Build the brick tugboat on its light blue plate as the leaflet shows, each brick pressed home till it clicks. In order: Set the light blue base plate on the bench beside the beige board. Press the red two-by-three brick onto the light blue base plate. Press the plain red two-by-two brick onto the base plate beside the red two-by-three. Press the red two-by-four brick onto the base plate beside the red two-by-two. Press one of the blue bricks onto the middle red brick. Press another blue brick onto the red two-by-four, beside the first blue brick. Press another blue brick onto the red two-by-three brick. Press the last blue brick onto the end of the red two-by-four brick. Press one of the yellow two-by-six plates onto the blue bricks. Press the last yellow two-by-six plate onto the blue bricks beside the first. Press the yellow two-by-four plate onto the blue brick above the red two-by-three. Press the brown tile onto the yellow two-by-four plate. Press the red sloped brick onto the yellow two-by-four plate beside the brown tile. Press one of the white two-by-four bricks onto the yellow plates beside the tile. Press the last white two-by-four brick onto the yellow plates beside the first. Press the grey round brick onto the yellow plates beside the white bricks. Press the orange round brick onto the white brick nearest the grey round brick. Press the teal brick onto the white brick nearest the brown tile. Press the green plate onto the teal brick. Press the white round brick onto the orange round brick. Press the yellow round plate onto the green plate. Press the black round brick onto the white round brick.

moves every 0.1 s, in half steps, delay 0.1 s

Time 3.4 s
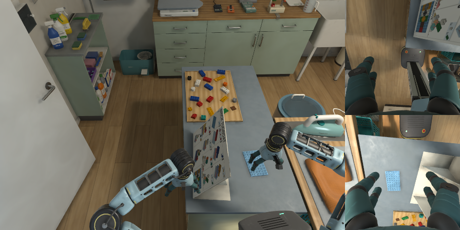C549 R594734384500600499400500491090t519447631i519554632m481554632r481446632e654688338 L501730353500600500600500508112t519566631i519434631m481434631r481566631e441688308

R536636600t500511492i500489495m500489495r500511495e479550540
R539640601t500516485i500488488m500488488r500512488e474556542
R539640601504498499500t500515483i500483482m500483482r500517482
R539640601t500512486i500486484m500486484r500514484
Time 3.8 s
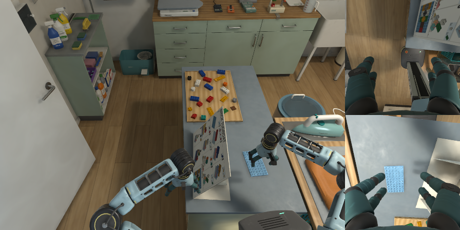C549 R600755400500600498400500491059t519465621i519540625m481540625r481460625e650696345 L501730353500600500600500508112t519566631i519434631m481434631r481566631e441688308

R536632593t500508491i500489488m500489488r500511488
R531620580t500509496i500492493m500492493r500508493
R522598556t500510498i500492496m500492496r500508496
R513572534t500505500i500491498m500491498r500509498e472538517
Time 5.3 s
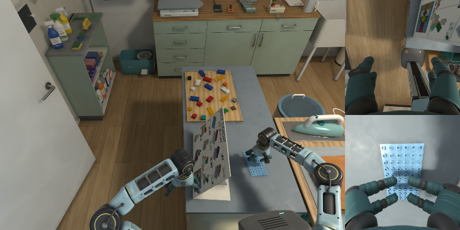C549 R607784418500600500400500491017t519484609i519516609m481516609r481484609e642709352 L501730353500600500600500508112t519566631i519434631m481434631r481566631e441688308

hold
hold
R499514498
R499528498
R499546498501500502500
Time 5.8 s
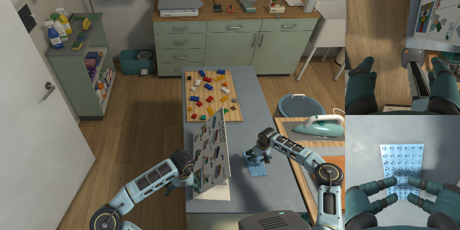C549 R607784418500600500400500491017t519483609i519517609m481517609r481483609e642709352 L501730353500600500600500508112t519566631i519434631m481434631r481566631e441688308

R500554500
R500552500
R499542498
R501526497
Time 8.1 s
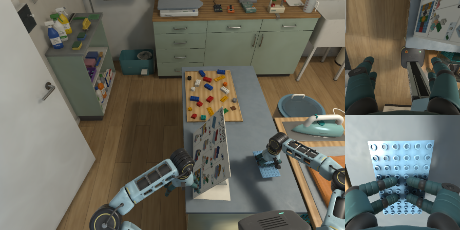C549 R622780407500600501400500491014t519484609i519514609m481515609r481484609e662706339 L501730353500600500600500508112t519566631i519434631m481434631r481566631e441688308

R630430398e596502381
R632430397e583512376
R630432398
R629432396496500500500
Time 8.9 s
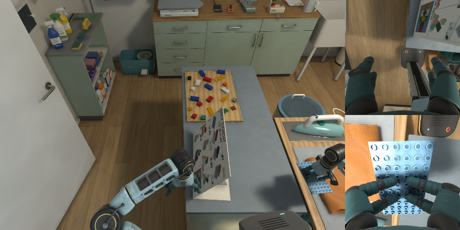C549 R664757375499600502400499490014t519484609i519514609m481515609r481485609e683717299 L502730353500600500600500508112t519566631i519434631m481434631r481566631e441688308

R626434400
R621438404e501518437
R621438404e501484437
R623436401e502454433
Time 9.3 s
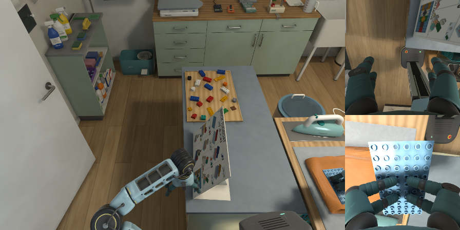C549 R684747360498600501400499490014t519484609i519514609m481515609r481485609e683722287 L502730353500600500600500508112t519566631i519434631m481434631r481566631e441688308

R628430399497502497500e496438433 Le499498498
R629426396e492430441
R630424398e492428456
R628424399e490428469
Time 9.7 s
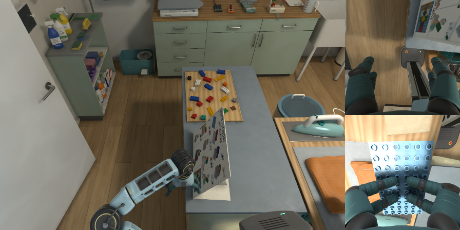C549 R705737344498600500400498491014t519484609i519514609m481515609r481485609e682712277 L502730353500600500600500508112t519566631i519434631m481434631r481566631e441687308

R631426400e487428484
R628428399e487428499
R621430404e488430520
R612436412e489428539
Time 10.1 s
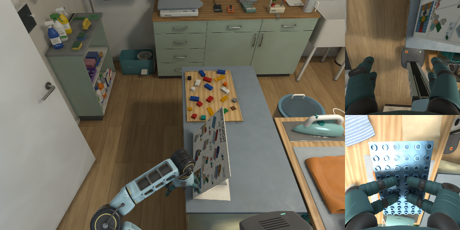C549 R724727330498600500400498491014t519484609i519515609m481515609r481485609e681704276 L502730353500600500600500508112t519566631i519434631m481434631r481566631e441687308

R590448429e488434547
R569460445e487444550
R542472464e491462538
Re494478524
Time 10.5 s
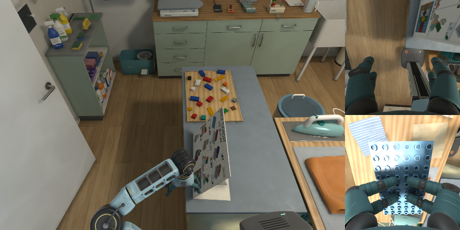C549 R740718317498600500400498491014t519484609i519515609m481515609r481485609e679692284 L502730353500600500600500508112t519566631i519434631m481434631r481566631e441687308

hold
hold
hold
R499498496
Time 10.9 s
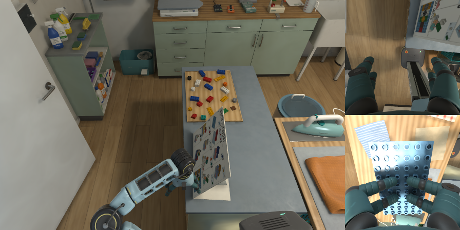C549 R742717315500600500400499491014t519484609i519515609m481515609r481485609e678691285 L502730353500600500600500508112t519566631i519434631m481434631r481566631e441688308

hold
B500502499
B500508498
B501515496
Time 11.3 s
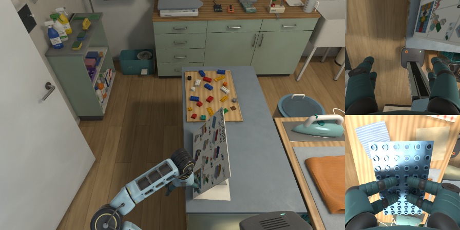C549 R742717315500600500400500491014t519484609i519515609m481515609r481485609e678691285 L502730354500600500600500508112t519566631i519434631m481434631r481566631e441688308

B502522493
B502529491
B502536489
B502542488
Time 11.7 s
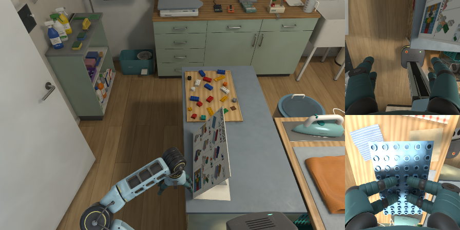C549 R732717310500600500400500494014t519484609i519515609m481515609r481485609e669691282 L492730355500600500600500506112t519566631i519434631m481434631r481566631e432688310

B503548486
B503553484
B504557483
B504561482
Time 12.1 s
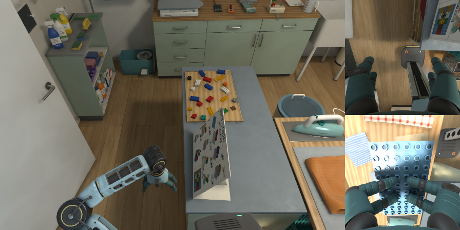C549 R709717301500600500400500499014t519484609i519515609m481515609r481485609e643691276 L472730357500600500600500501112t519566631i519434631m481434631r481566631e408688317

B504565480
B505567479
B505569479
B505570479
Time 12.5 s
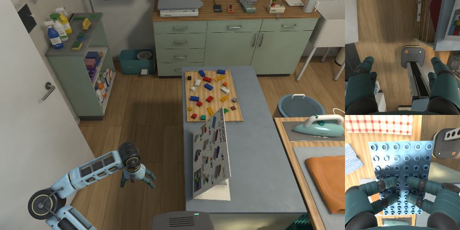C549 R685717292500600500400500504014t519484609i519515609m481515609r481485609e621691271 L451730362500600500600500495112t519566631i519434631m481434631r481566631e388688323

B505571479
B505571479
B504569479
B504567480
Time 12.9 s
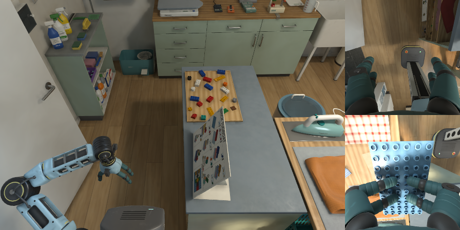C549 R651717283500600500401500512014t519484609i519515609m481515609r481485609e582691267 L423730369500600500599500488112t519566631i519434631m481434631r481566631e355688337

B505565481
B505563481
B504559482
B503554484
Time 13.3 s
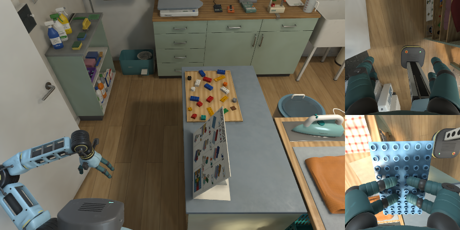C549 R627717278500600500401500517014t519484609i519515609m481515609r481485609e561691266 L404730376500600500599500483112t519566631i519434631m481434631r481566631e337687346

B503548485
B503543487
B502537489
B501531491
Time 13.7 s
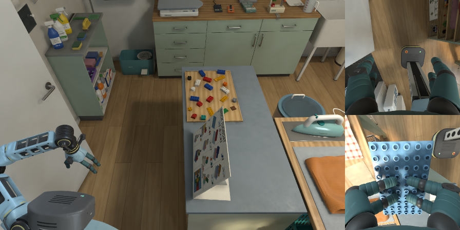C549 R604717274500600500402500521014t519484609i519515609m481515609r481485609e535691265 L386730383500600500598500478112t519566631i519434631m481434631r481566631e315687358

R501500497 B501524492
Ri500493495r500507496 B501517495
B501510497
hold
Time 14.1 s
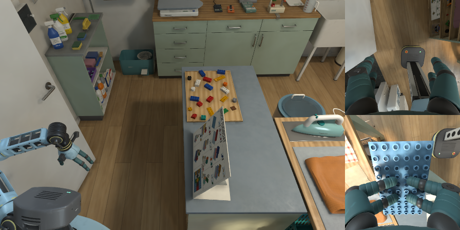C549 R596716273500600500403500523014t519484609i519515609m481515609r481485609e528691265 L380730385500600500597500477112t519566631i519434631m481434631r481566631e309687361

hold
hold
hold
hold
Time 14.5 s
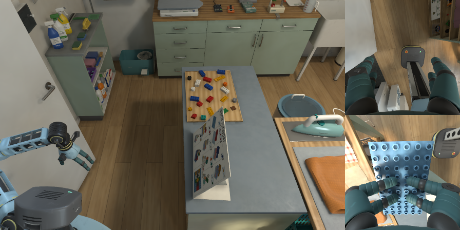C549 R597717273499600500403500523014t519484609i519514609m481515609r481485609e527691265 L381730386500600500597500477112t519566631i519434631m481434631r481566631e309687361

hold
hold
hold
hold
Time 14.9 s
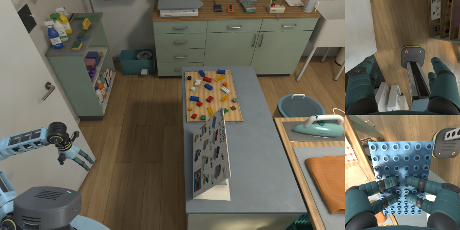C549 R597717273500600500403500523014t519484609i519514609m481515609r481485609e527691265 L380730386500600500597500477112t519566631i519434631m481434631r481566631e309688361

B501500500
B504500500
B507500501
B510500501
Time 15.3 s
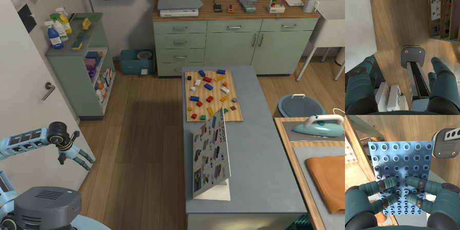C549 R597717274500600500403500523014t519484609i519514609m481515609r481485609e527691266 L381730386500600500597500477112t519566631i519434631m481434631r481566631e309688362

B513501501
B517501502
B520501502
B523501502
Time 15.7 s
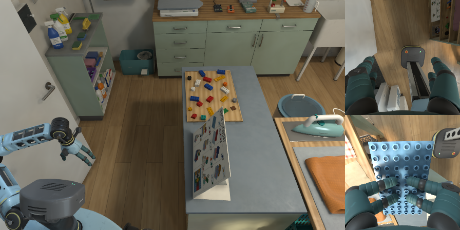C549 R598717281500600500403500523014t519484609i519514609m481515609r481485609e528691272 L381730393500600500597500477112t519566631i519434631m481434631r481566631e310688367

B526501503
B529501503
B531501503
B534501504
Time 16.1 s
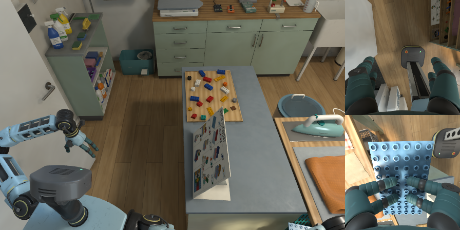C549 R601717295500600500402500522014t519484609i519514609m481515609r481485609e530691284 L383730404500600500598500478112t519566631i519434631m481434631r481566631e311688378

B538501504
B540501504
B542502504
B545502505
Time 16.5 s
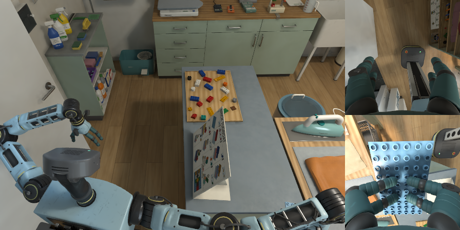C549 R604717314500600500402500521014t519484609i519514609m481515609r481485609e534691301 L385730420500600500598500479112t519566631i519434631m481434631r481566631e314688392

B548502505
B550502505
B552502505
B554502505
